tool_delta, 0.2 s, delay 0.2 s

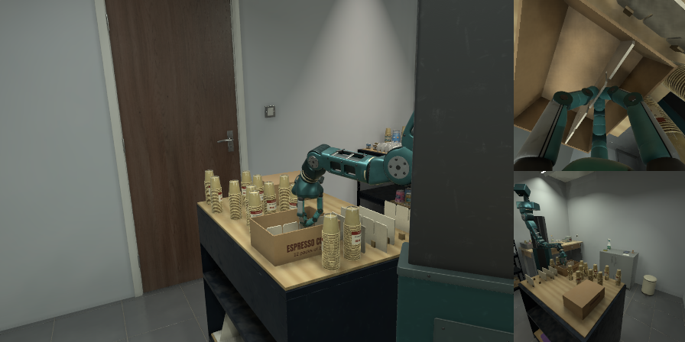R 141 427 1123, -3 100 7, 41 7 -91, 0, tips 0 -11 153, 6 4 151, -6 4 152. Base. Camera 534, -1 22 98, 100 5 0

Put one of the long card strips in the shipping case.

R500500507500500500499t500508496i492494495m506495496 B500500500
